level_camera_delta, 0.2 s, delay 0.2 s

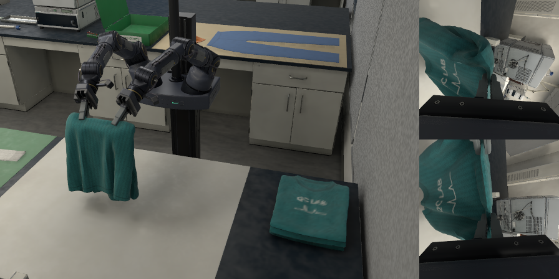R -466 762 1362, -2 49 -87, -13 -87 -48, 7. L -337 762 1326, -43 49 -76, -13 -87 -48, 5. Base. Camera 1128, 0 53 85, 100 0 0

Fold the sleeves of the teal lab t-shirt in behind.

R503520516498500500499 L504519516499500500495 B500500500
